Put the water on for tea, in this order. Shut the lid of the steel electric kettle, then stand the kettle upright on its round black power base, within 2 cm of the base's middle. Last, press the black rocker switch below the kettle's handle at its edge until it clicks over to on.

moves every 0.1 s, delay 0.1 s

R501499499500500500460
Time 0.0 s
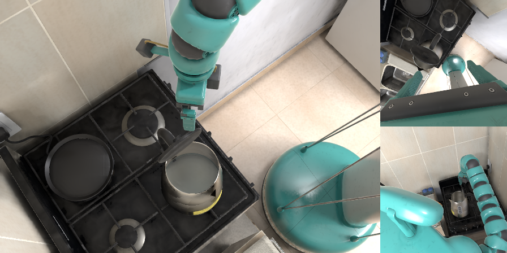C571 R501676327500600500512500599110e540618364

R497496495496498501460
R491491488489494501460
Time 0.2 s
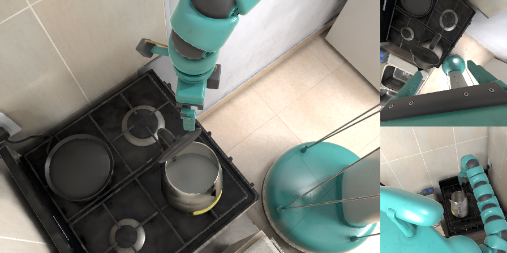C571 R500675327500600498511502599110e540619365

R485488484481489503500
R481488482473485505460
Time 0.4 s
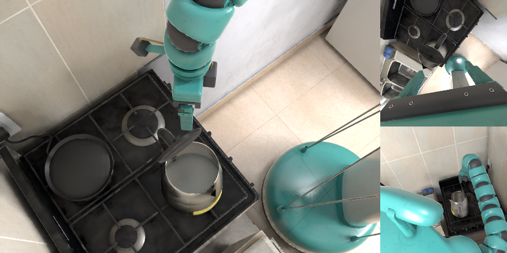C571 R497673323499599485503515599078e538621368

R484494487474486506470
R493502495480490506500e500530527
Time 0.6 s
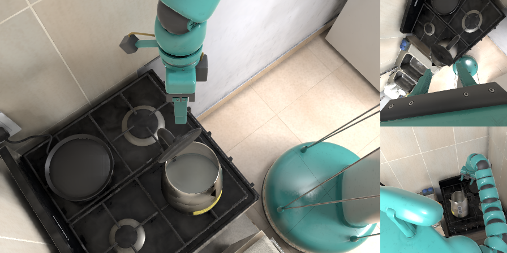C571 R493671320498594465492534594048e535628374

R499507500485493506500e506526524
R501507501487494506500e508527519
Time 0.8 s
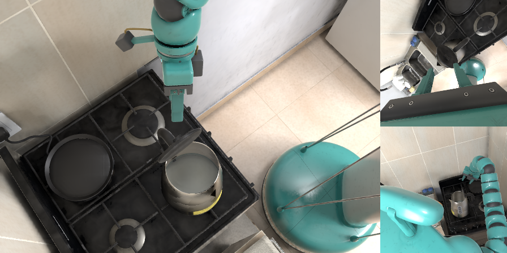C571 R492673321497589455485544588048e537634379

R501507501488494505500e507532512
R499506501488494506500e506536505
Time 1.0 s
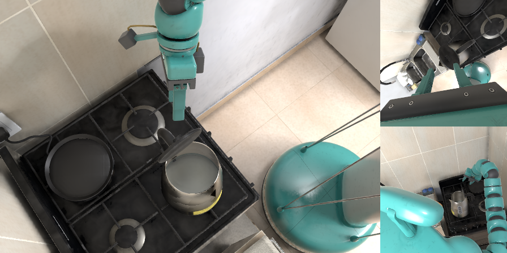C571 R492674321496585447480551583048e539640381

R497506500489494508500e508538497
R496505500490495509500e508535493
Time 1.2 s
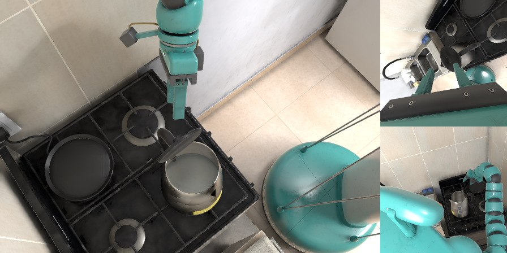C571 R491675322493579439473557578048e540648381

R496505499490495509500e507531494
R496504499490495509500e506527497
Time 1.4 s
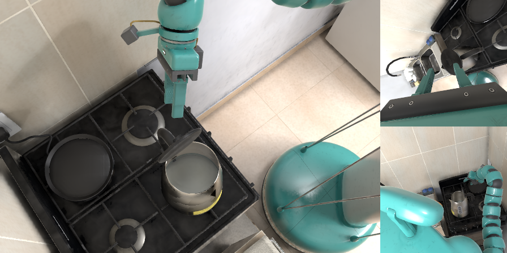C571 R490677322491574433467561572048e542655380

R495505499490494511500
R490506500491493518500
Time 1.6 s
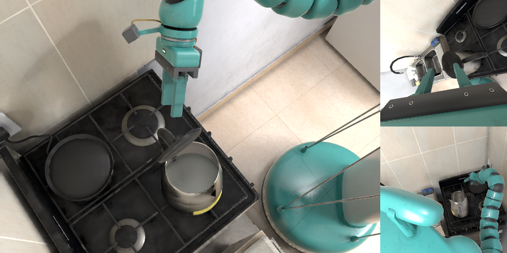C571 R489678322488568427459563566048e543660379

R486508501492493525500e511533485
R486511501497492528500e507535479
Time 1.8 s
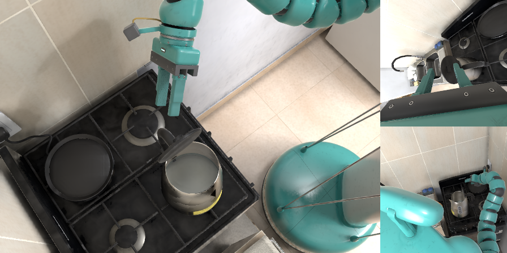C571 R486679323481560422445559559048e546667376

R488513502503491528500e502529483
R489514502509491527500
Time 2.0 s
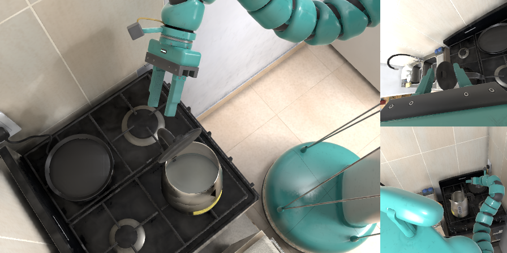C571 R483682324474556421430546555048e547673373

R491521503514488528500
R492528503519486528500
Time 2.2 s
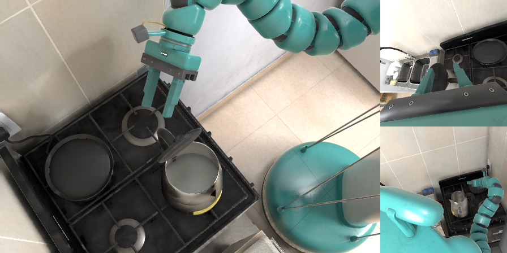C571 R481687325469557424419525552048e548678370

R494530502518487522500
R497525501515489516500
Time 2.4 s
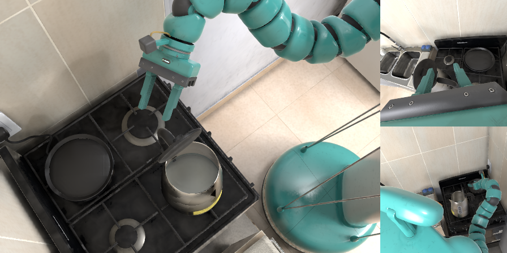C571 R479693325466561429411504546048e548682367

R499515500509494509500
R500505499
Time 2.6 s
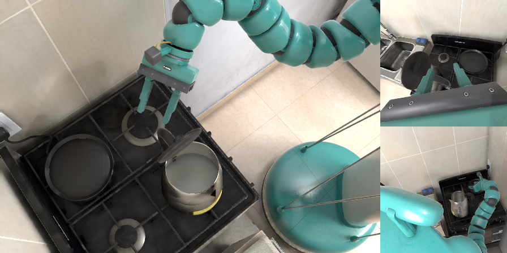C571 R479697326465564431409494540048e548684366

R501500499
hold
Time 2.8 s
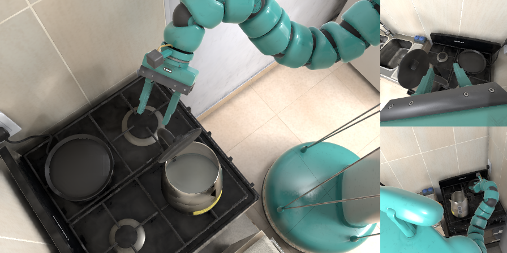C571 R479697326465564432409493540048e548684366

hold
hold
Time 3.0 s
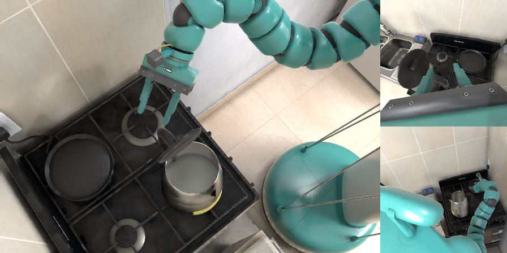C571 R479697326465564432409493541048e548684366

R501498498
R502498497
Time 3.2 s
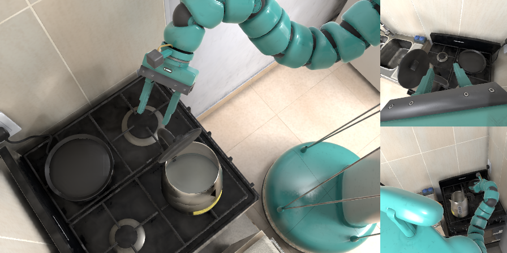C571 R479697326465564432409493541048e548684366

hold
hold
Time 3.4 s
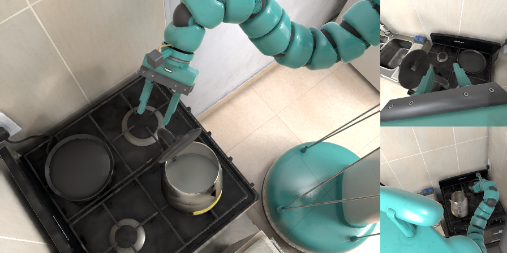C571 R479697325465564432409493541048e548684366

hold
R507498491
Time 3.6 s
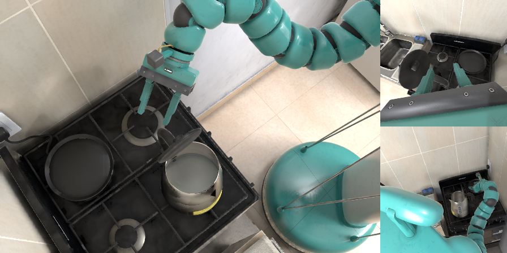C571 R479697325465564432409493541048e548684366

R514497481e510500479
R519496473e514500471
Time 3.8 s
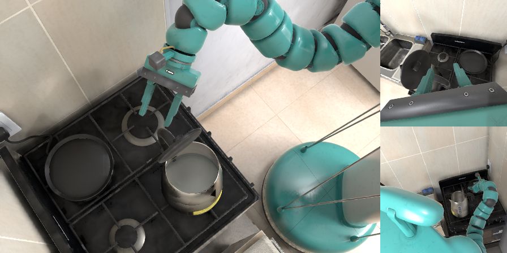C571 R482697322465564432409493541048e551684362

R520496470
R519499469
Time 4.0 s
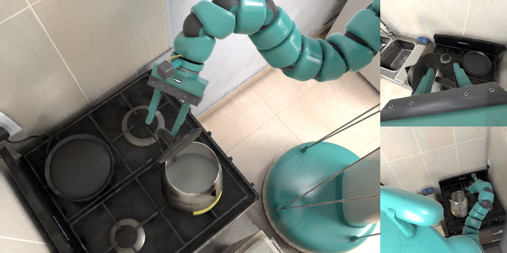C571 R487696315464564432409493541048e554685355

R518501469
R518507470
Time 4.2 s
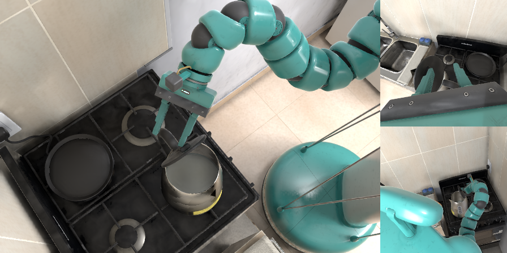C571 R490696310465564432409493541048e557685349

R518511472
R516515476
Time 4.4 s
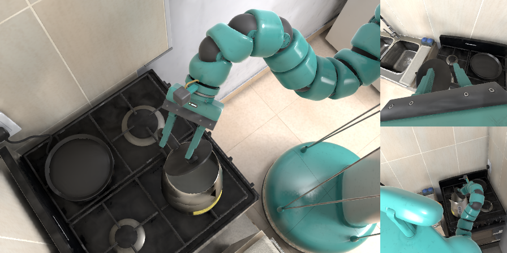C571 R493698304465564432409493541048e561688344

R513519481
R511521486
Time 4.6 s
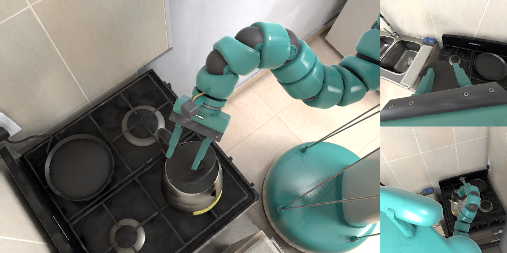C571 R496702300465564432409493541048e565691341

R509520490
R506517493
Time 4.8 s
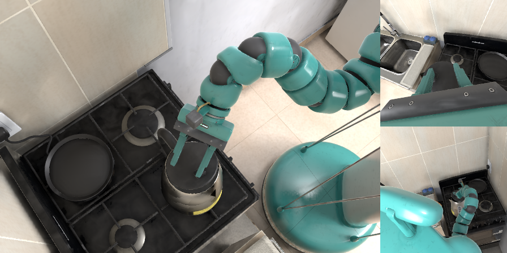C571 R498707298465564432409493541048e567694340

R504514496
R502512498
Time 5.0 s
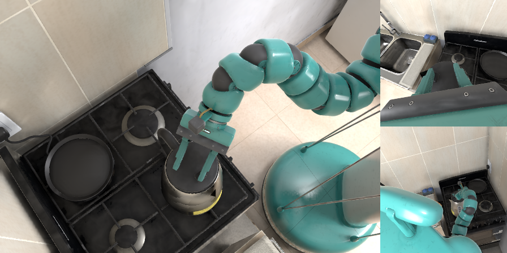C571 R498710297465564432409493541048e569696340

R501511499
R501510500
